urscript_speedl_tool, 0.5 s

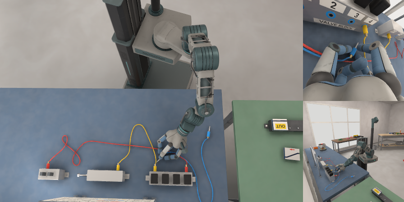R -1 1276 125, -54 62 -57, -73 0 68, 21, tips 0 -20 158, 26 0 158, 0 20 157, 24 0 99. Base. Camera 1292, -5 95 30, 100 5 0

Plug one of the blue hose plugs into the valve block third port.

speedl(in_tool([-0.003, 0.000, 0.003, 0.00, 0.00, 0.00]), a=5)
rq_move(241)
set_thumb([0.000, 0.013, 0.002])
set_index([0.010, 0.000, -0.002])
set_middle([0.000, -0.016, -0.001])
set_ring([0.000, 0.000, 0.000])
set_base([0.000, 0.000, 0.000])
